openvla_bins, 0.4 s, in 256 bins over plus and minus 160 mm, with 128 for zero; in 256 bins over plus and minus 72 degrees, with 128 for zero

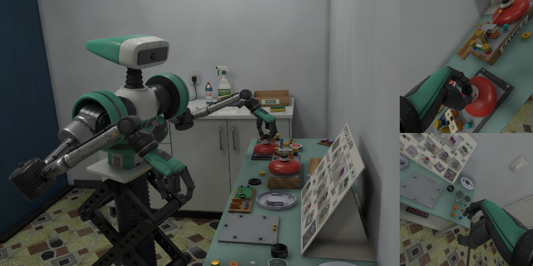R -66 167 1088, 7 96 28, 91 5 -40, 49, tips 15 14 124, 24 79 125, 6 79 125, -10 40 66, -21 39 60. L 309 20 1908, 6 96 29, -84 -10 53, 15, tips 14 -33 123, 24 -65 125, 6 -61 124, -9 -40 60, -21 -40 54. Base. Camera 648, -7 -96 -28

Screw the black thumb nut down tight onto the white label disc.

128 128 128 128 128 128 132 128 128 128 128 128 128 128 128 128 128 128 128 128 128 128 129 128 128 134 214 153 2 128 127 128 128 128 128 128 129 129 127 127 126 127 127 126 128 128 128
